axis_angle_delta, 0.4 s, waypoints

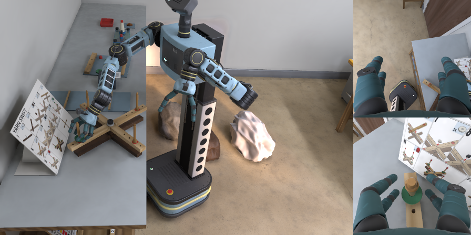R 681 60 122, 69 11 -71, 16 -99 0, 57, tips 19 -37 131, 19 36 131, -19 36 131, -19 -36 131. L 402 471 435, 42 24 -88, 73 -67 16, 112, tips 19 66 131, 19 -66 131, -19 -66 131, -19 66 131. Base. Camera 1009 1275 1196, -48 -63 -61, -83 55 7

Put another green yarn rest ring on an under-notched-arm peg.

right position: -0.2 -0.3 12.1; rotation: 0.00 -0.02 -1.00 1.0; gripper: 5.7; thumb: 0.0 0.0 -0.1; index: 0.0 0.1 0.0; middle: 0.0 0.0 0.0; ring: 0.0 0.0 0.0
left position: 0.0 0.0 0.0; rotation: 0.37 -0.93 -0.01 0.1
